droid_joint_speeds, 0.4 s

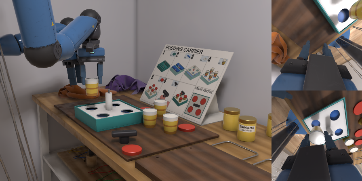R joints -42 7 104 0 -111 -34, 373 45 160, 0 0 -100, 97 -25 0, 51. L joints 1 -12 119 6 -103 -52, 372 198 132, 8 -10 -99, -79 -61 0, 46. Torso joints 845. Base. Camera -97 -1034 393, 51 83 -23, 85 -52 0

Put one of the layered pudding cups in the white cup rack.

[-0.03, 0.00, -0.24, 0.00, 0.24, 0.03, 0.51, 0.01, 0.00, -0.01, 0.00, 0.00, -0.01, 0.51, 0.000, 0.000, 0.000, 0.000]
